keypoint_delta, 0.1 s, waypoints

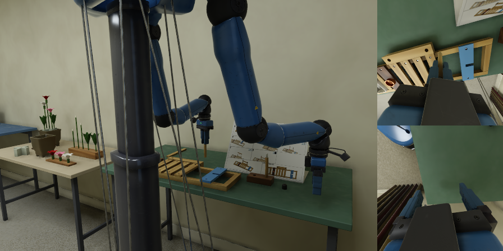R 485 414 957, 0 100 0, 41 0 91, 94. L 83 335 1416, 0 100 -1, 55 -1 -84, 13. Base. Camera 1306, 0 17 99, 100 2 0

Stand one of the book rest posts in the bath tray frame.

R499500499502500502502499502 L439503543493500514500500487 B499500500
